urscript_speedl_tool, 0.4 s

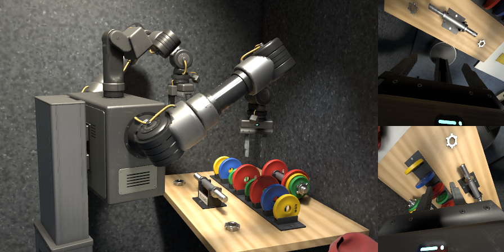R 236 349 1373, -1 100 -1, -100 -1 4, 42. L -29 239 1493, 0 100 0, 54 0 -84, 110. Base. Camera 1436, 0 18 98, 100 -2 0

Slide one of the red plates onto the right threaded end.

speedl(in_tool([-0.151, -0.077, 0.121, 0.00, 0.01, 1.89]), a=5) # right
rq_move(157) # right
speedl(in_tool([0.000, 0.000, 0.000, 0.00, 0.00, 0.00]), a=5) # left
rq_move(0) # left
set_base([0.000, 0.000, 0.000])
